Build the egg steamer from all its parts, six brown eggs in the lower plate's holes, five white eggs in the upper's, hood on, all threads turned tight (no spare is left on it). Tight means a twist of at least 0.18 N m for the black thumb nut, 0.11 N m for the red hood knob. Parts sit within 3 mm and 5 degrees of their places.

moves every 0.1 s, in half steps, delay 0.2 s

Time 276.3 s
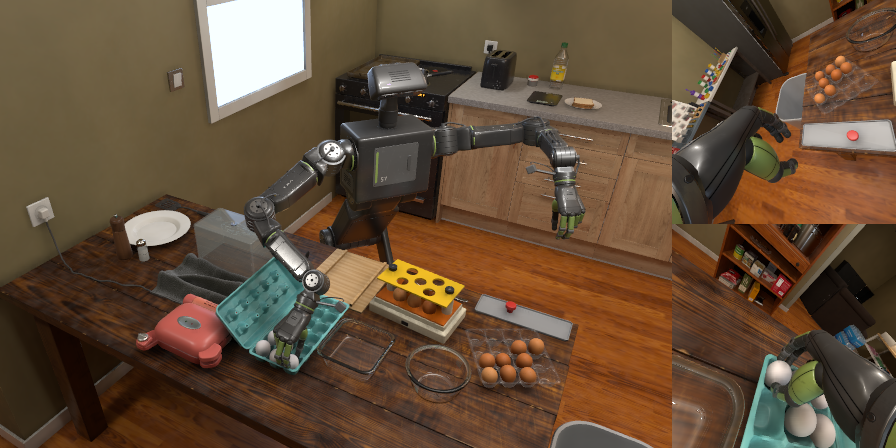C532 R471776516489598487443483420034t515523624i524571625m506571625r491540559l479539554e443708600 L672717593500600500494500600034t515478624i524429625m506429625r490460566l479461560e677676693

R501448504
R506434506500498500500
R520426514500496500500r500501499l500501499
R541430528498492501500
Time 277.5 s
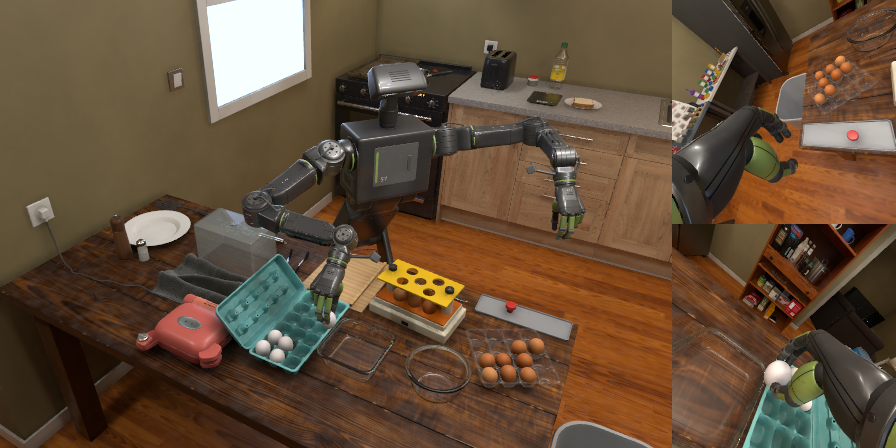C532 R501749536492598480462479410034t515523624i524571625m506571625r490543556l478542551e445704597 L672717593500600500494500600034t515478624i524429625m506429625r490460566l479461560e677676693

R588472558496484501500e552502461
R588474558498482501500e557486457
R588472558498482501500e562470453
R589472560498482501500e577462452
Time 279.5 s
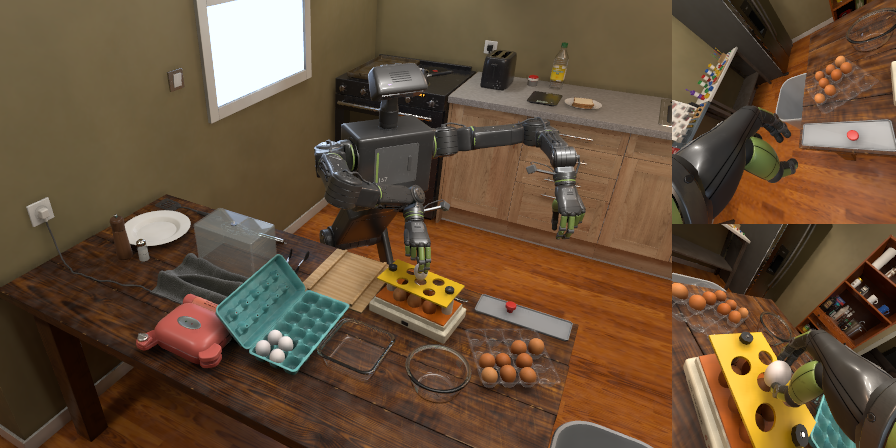C532 R567741578501596470504470405034t515523624i524571625m506571625r490543556l478542551e506675577 L672717593500600500494500600034t515478624i524429625m506429625r490460566l479461560e677676693

R499522498503496501500e512492504
R498526501503498501500e511502502
R499520503
R499512503
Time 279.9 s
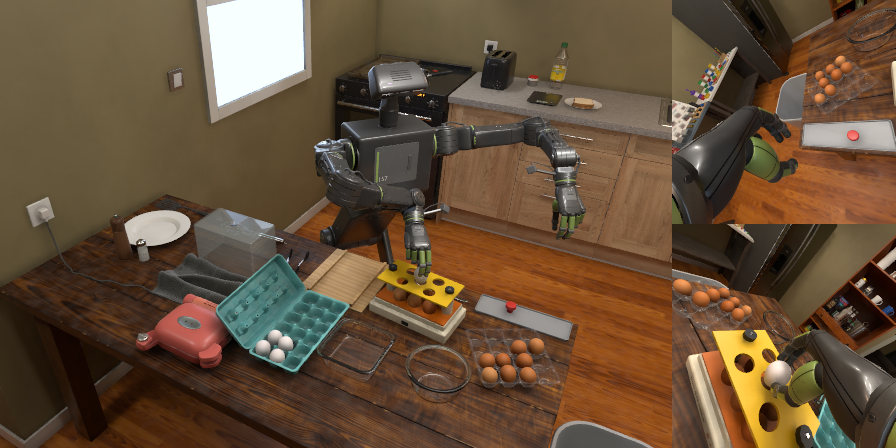C532 R567746578501596472506472404034t515523624i524571625m506571625r490543556l478542551e508674578 L672718593500600500494500600034t515478624i524429625m506429625r490460566l479461560e677676693

R499508503
R499502503
hold
Rt503516497
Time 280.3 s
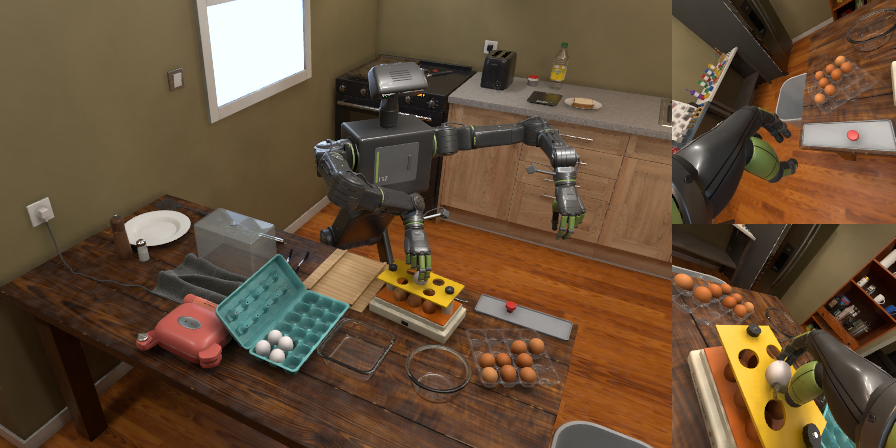C532 R567748578501596472506472404034t514523624i524571625m506571625r490543556l478542551e509675578 L672717593500600500494500600034t515478624i524429625m506429625r490460566l479461560e677676693

Rt503513497i499492499m500493498
Rt503510498i499494499m500494498
Rt503507499i500495499m500496499
Rt502505499i500496499
Rt502504499m500497499r499500501l500500501
Rt502504500i499497500r500500502l501499502
Rt502503500m500497500r500499503
Rm500498500l501499502
Rr500499502l500499502
Rt501502500i500498500
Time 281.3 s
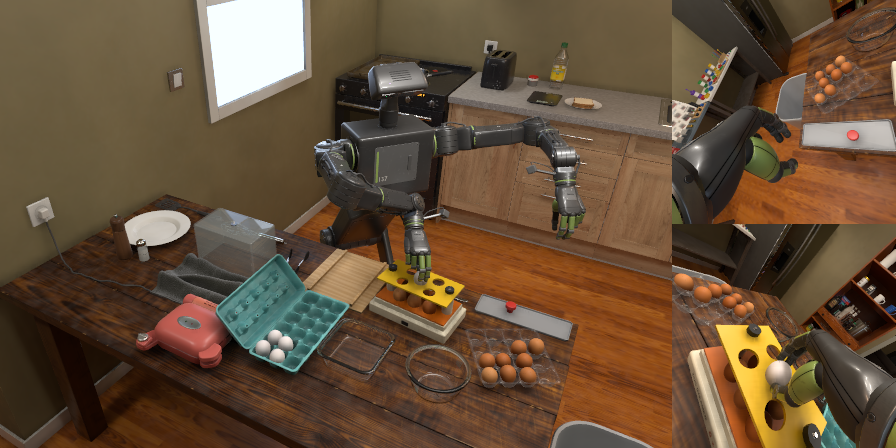C532 R567748578501596472506472404036t515522624i523572626m506572625r490542559l479540553e509675578 L672717593500600500494500600034t515478624i524429625m506429625r490460566l479461560e677676693

Rt500501500i500499500m500499500r500500499l500500499
Rt500499500i500501500m500501500
Rt500497500i500503500m500503500
Rt500496500i500503500m500503500
Rt500497500
Ri500501500m500501500
hold
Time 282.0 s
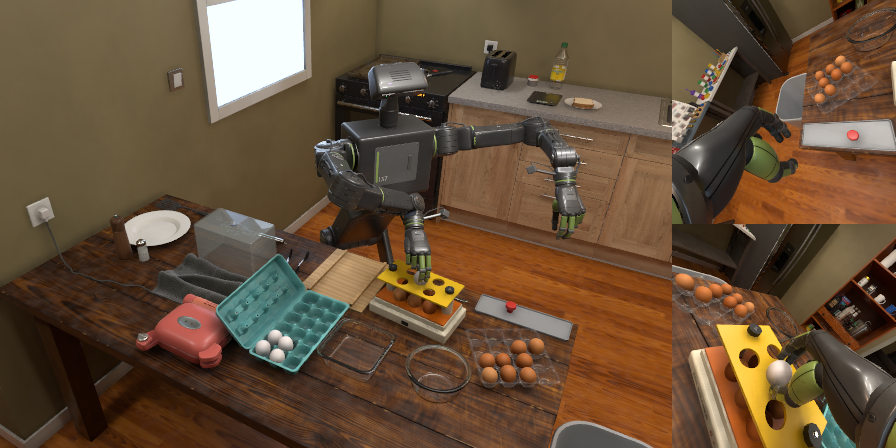C532 R567748578501596473506473404042t515519624i524575626m506576626r490542558l478540552e509676578 L672717593500600500494500600034t515478624i524429625m506429625r490460566l479461560e677676693

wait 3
R496496501
R496492501
R498482501i500501500r500500502l500500502
R496470501
R489450498500504500500r500497504l501499505
